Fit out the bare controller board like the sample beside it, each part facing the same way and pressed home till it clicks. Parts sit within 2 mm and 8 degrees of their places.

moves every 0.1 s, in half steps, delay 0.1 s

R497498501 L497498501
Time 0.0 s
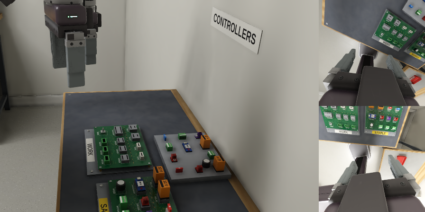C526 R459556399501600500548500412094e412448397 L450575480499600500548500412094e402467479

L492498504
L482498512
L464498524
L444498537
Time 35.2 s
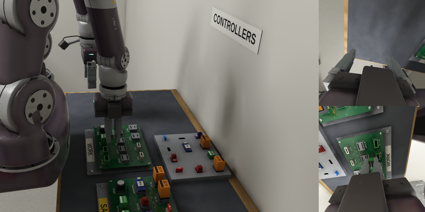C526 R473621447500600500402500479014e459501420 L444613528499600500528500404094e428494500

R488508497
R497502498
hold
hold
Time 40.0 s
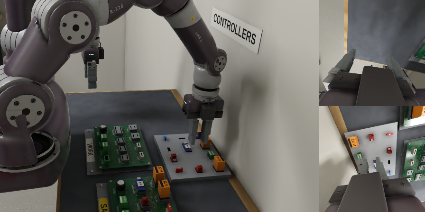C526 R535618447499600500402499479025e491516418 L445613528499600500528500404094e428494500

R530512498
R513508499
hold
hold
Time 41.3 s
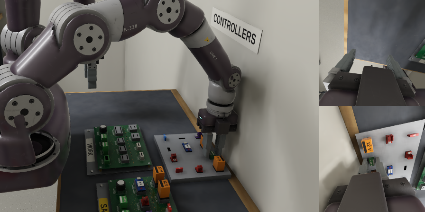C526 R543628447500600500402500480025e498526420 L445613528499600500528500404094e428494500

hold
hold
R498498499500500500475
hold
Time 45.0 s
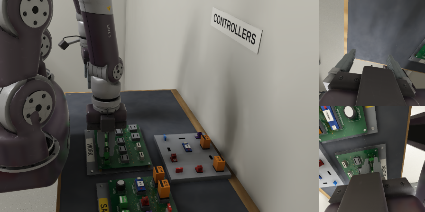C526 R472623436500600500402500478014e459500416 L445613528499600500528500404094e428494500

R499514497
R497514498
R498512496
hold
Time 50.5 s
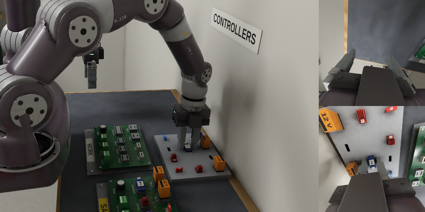C526 R527630458500600500402500480017e490523427 L445613528499600500528500404094e428494500

hold
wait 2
R499490497
R498480499
R487470501
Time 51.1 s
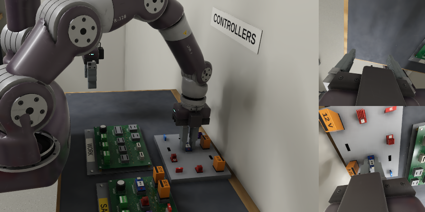C526 R527628458500600500402500480017e490522426 L445613528499600500528500404094e428494500

R471466507
R447470515
R426478520
R413486526
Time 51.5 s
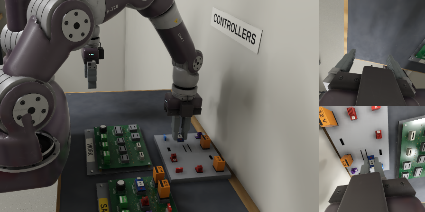C526 R519622461500600500402500480017e484517426 L445613528499600500528500404094e428494500

R406492528
R403496529500498500500
R403498529
R402502528
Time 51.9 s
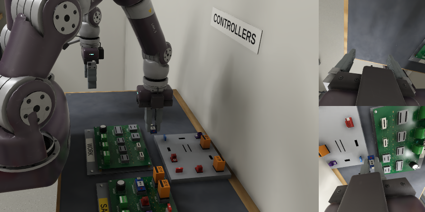C526 R499621467501600500402501479017e473512430 L445613528499600500528500404094e428494500

R406504526
R418506525
R433510520
R456512511
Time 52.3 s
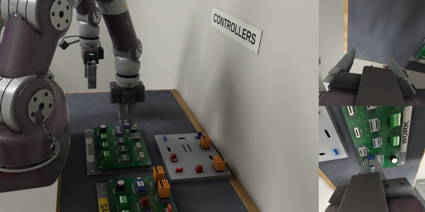C526 R480622473501600500402501479017e463510434 L444613528499600500528500404094e428494500

R477512506
R489508502
hold
hold
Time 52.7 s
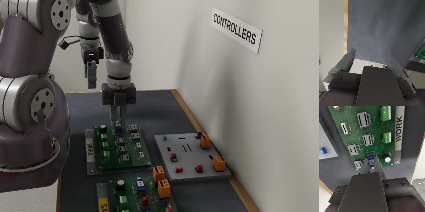C526 R475624475500600500402500479017e460512436 L445613528499600500528500404094e428494500

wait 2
R501500498
R499502497
R499508497
R499512497
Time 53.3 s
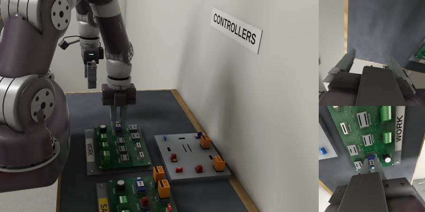C526 R475625475500600500402500479017e460512436 L445613528499600500528500404094e428494500

R498514496
R498518496
R499518494
hold
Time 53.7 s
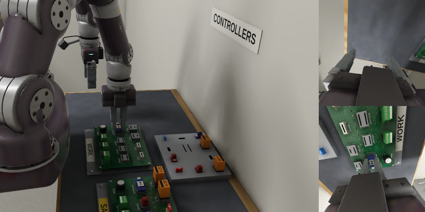C526 R475626475501600501402501479017e460512437 L444613528499600500528500404094e428494500

hold
R499520494
R499522494
hold
hold
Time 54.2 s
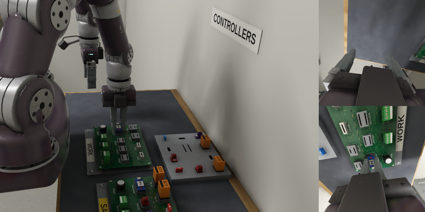C526 R475626475501600501402501479017e460513437 L444613528499600500528500404094e428494500

R498514496
R498510496
R498508496
hold
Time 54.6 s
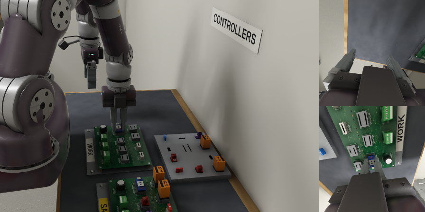C526 R475626475501600500402501479017e460513437 L444613528499600500528500404094e428494500

hold
R498516496
R498522496
R498528496
R498534496
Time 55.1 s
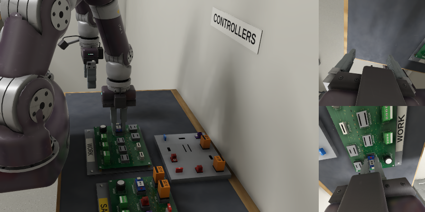C526 R475626475501600500402501479017e460513437 L444613528499600500528500404094e428494500

hold
R498526496
R498512496
R499500497
R499496497
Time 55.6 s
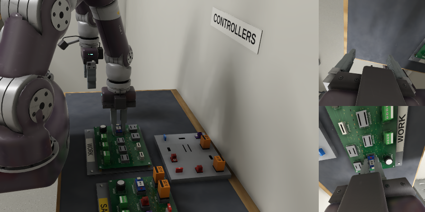C526 R475627475501600500402501479017e460513437 L444613528499600500528500404094e428494500

hold
hold
hold
R498496499500498500511
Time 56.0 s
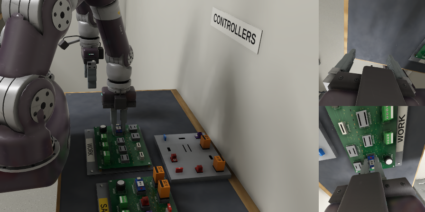C526 R475627475500600500402500479017e460513437 L445613528499600500528500404094e427494500

hold
hold
hold
R499498497
R499490497
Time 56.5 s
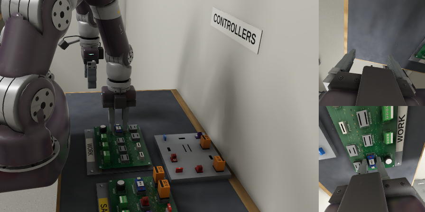C526 R475627475500600500402500478028e460513437 L445613528499600500528500404094e428494500

R502480497
R513470487
R528466476
R552472455500502500500
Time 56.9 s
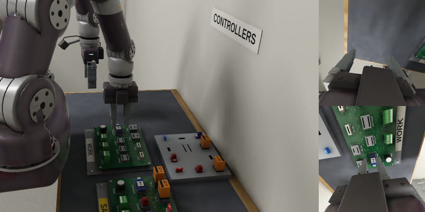C526 R477622473500600500402500478028e460510435 L445613528499600500528500404094e428494500

R572482440
R583490431
R587496428
R590498428
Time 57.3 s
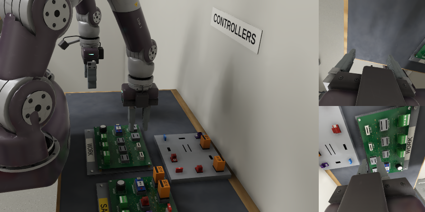C526 R493618460500600501402500479028e467507426 L445613528499600500528500404094e428494500

R587500428
R579504433498502499500
R568506442
R548506460
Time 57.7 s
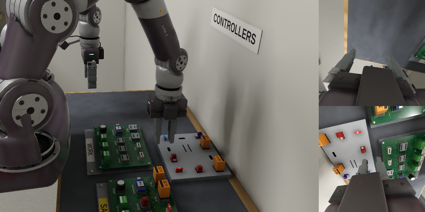C526 R513619445500600500402500480028e479508417 L445613528499600500528500404094e428494500

R528506476
R512504489
R501500496500500500500
hold
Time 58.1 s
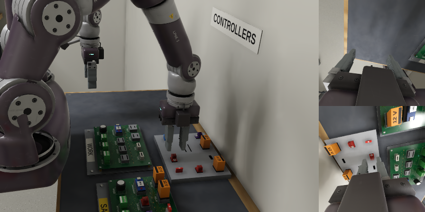C526 R517620442500600500402500479028e482509416 L445613528499600500528500404094e428494500

hold
R499500497
hold
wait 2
R498510499
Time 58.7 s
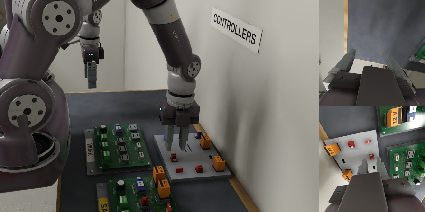C526 R517620442500600500402500479028e482509416 L445613528499600500528500404094e428494500

R500522500
R500530500
R498530499
R497524498
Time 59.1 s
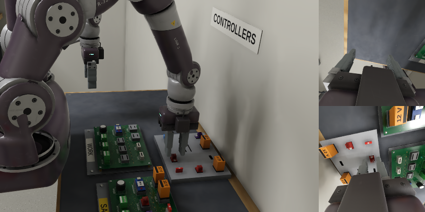C526 R517625442500600500402500479028e484511417 L445613528499600500528500404094e428494500

R499516497
hold
R498500499
R498498499
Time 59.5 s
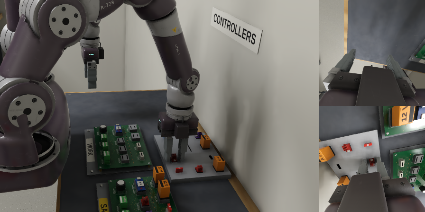C526 R517629442500600500402500479028e485514418 L445613528499600500528500404094e428494500

R498498499501500498472
hold
hold
hold
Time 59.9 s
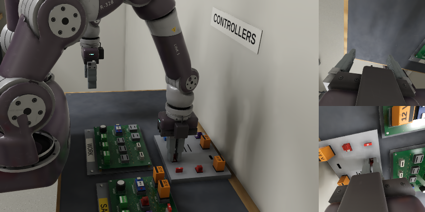C526 R517629442500600500402500479011e485514418 L445613528499600500528500404094e428494500

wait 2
R499490497
R498480499500494500500
R491472503500472500500
R481466507500448500500
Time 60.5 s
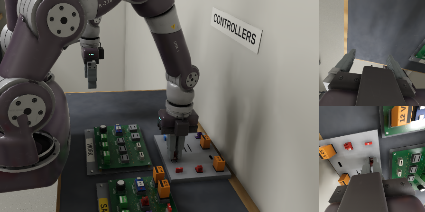C526 R517626442500600500403501475011e484513418 L445613528499600500528500404094e428494500

R471472512499426502500
R464482514499412502500
R461488515501406503500
R460490516501404503500
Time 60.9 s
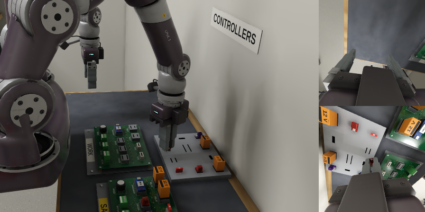C526 R510621445501600500433500426011e479508418 L445613528499600500528500404094e428494500

R460494516502406501500
R460496516502406501500
R460496516502406501500
R460498516501404503500
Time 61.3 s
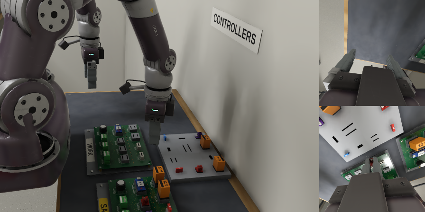C526 R502620449500600500498500400011e474506420 L445613528499600500528500404094e428494500

R460498516499404502500
R460500516500406500500
R460500516502406501500
R460500516501406503500
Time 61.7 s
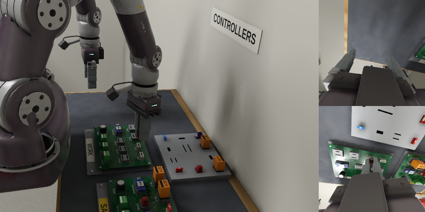C526 R493620453500600500564500424011e469505422 L445613528499600500528500404094e428494500

R460500516501406503500
R460502516502404501500
R462504518502404501500
R463508516502410501500
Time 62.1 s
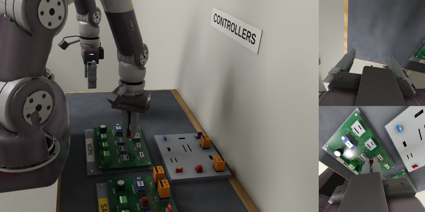C526 R484620457500600500599500485011e465505424 L445613528499600500528500404094e428494500

R471512512502442501500
R478512507500474500500
R489508502500492500500
hold
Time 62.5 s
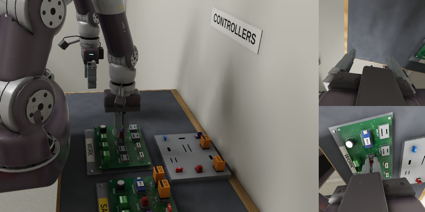C526 R479623460500600500598500521011e462507427 L445613528499600500528500404094e428494500

hold
hold
hold
R498500499
R500502500
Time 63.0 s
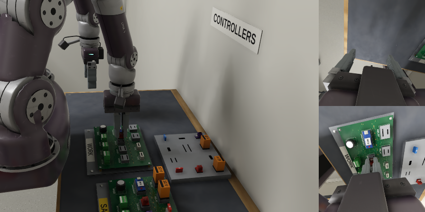C526 R479623460500600500598500521011e462507428 L445613528499600500528500404094e428494500

R501508498
R501512496
R498514496
R498514496
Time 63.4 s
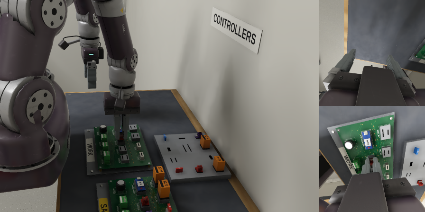C526 R479625460500600500598500521011e463508429 L444613528499600500528500404094e428494500

R498512496
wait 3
R498510496
R498514496
R498516496
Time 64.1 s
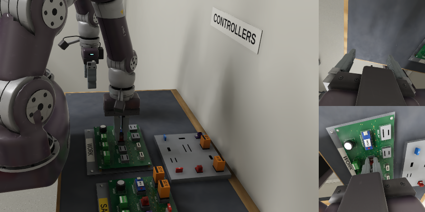C526 R479626460500600500598500521011e463509429 L444613528499600500528500404094e428494500

R498518496
R498520496
R498518496
R499508497
R498498499
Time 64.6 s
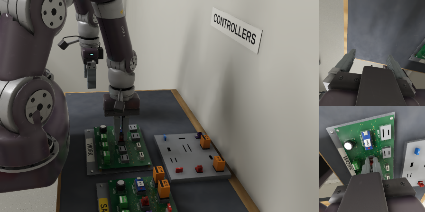C526 R479626460500600501598499521011e463509429 L444613528499600500528500404094e428494500

R498496499
hold
hold
R498496499500500500511
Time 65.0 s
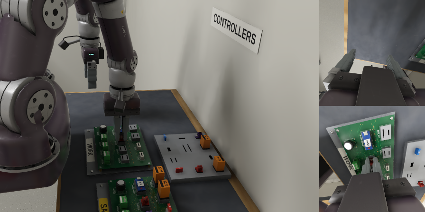C526 R479626460500600500598500521011e463509429 L445613528499600500528500404094e428494500

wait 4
R499500497
hold
hold
hold
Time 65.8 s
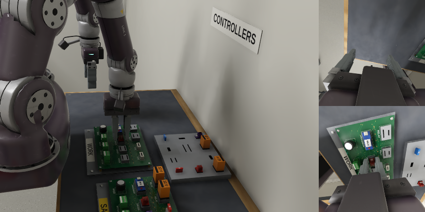C526 R479626460500600500598500521022e463508429 L445613528499600500528500404094e428494500

R499494497 L499494497
R499480497e503480502 L499480497e500482500
R499464497e504462505 L499464497e502464504
R499456497e502454504 L498454499e502454504
R498454499e502454501 L498454499e501454503
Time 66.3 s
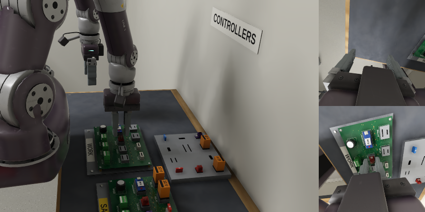C526 R479621460500600500598500521022e463504429 L445609528499600500528500404094e427490500

R499460497e502460501 L499460497e502460501
R499474497e502474501 L499472497e502474501
hold
hold
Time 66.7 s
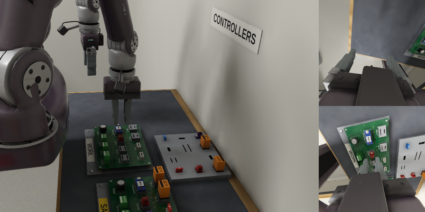C526 R479613460500600500598500521022e463496430 L444600528499600500528500404094e428482500

hold
hold
R507498500500504500505 L499498497
R521498502500510500500
